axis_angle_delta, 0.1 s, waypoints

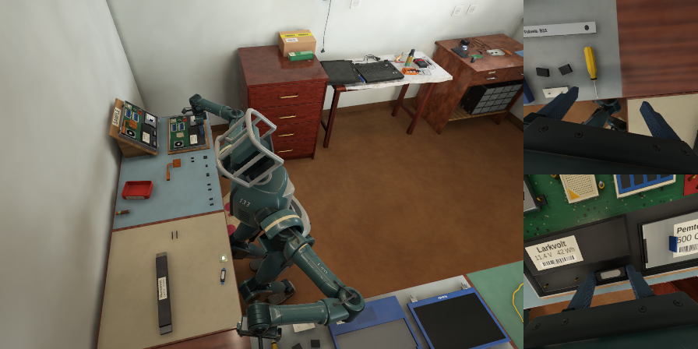R 44 -773 33, 1 0 -100, -26 -97 0, 55. L 265 459 142, -1 0 -100, 83 -56 -1, 110. Base. Camera 370 685 1228, -30 -59 -75, -89 46 0

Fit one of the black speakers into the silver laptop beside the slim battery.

right position: 0.6 0.6 1.4; rotation: -0.26 0.15 0.95 0.5; gripper: 4.7
left position: 0.0 0.0 0.0; rotation: 0.51 -0.82 0.25 0.3
base: 0.0 0.0 0.0
